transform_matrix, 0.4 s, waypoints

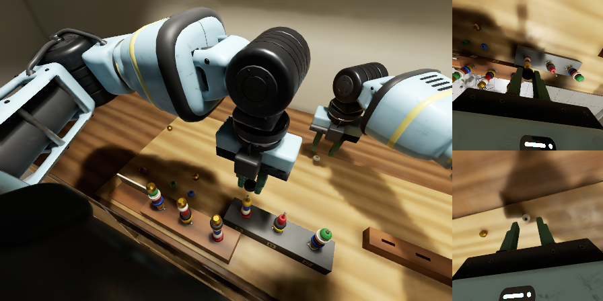R 661 -43 863, 7 -1 -100, -2 -100 1, 36. L 395 83 966, 1 0 -100, 0 -100 0, 22. Base. Camera 199 35 1267, 61 30 -74, 45 -90 0
right matrix: 0.997 -0.018 0.068 0.661 -0.017 -1.000 -0.008 -0.043 0.069 0.007 -0.998 0.863; gripper: 0.036
left matrix: 1.000 -0.001 0.011 0.395 -0.001 -1.000 0.000 0.083 0.011 0.000 -1.000 0.966; gripper: 0.022
base: 0.000 0.000 0.000

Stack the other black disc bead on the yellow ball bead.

right matrix: 0.998 -0.017 0.067 0.662 -0.017 -1.000 -0.009 -0.040 0.068 0.008 -0.998 0.828
left matrix: 1.000 -0.002 0.010 0.390 -0.002 -1.000 0.000 0.082 0.010 0.000 -1.000 0.943; gripper: 0.017
base: 0.000 0.000 0.001
